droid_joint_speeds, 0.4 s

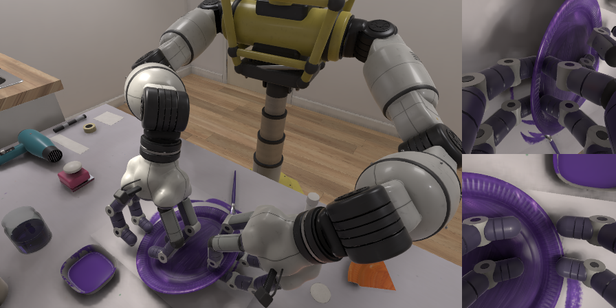R joints 79 -6 -63 51 -132 92 -45, 947 63 19, 33 -1 -94, 5 -100 2, 40, tips 29 -33 211, 29 33 210, -29 34 211, -29 -33 211. L joints 70 31 -49 62 -84 89 -62, 903 251 47, 3 -64 -77, 4 -76 64, 0, tips 29 14 234, 29 -7 234, -29 -9 234, -29 12 234. Torso joints 466. Camera 1199 421 610, -69 -38 -61, -50 86 2

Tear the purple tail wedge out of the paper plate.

[0.00, 0.00, 0.00, 0.00, 0.00, 0.00, 0.00, 0.80, 0.000, 0.000, 0.000, 0.000, 0.000, 0.000, 0.000, -0.002, 0.001, 0.000, 0.000, 0.000, 0.00, 0.02, 0.01, -0.01, 0.01, 0.02, -0.02, 1.00, 0.000, 0.000, 0.000, 0.000, 0.000, 0.000, 0.000, 0.000, 0.000, 0.000, 0.000, 0.000, 0.000]
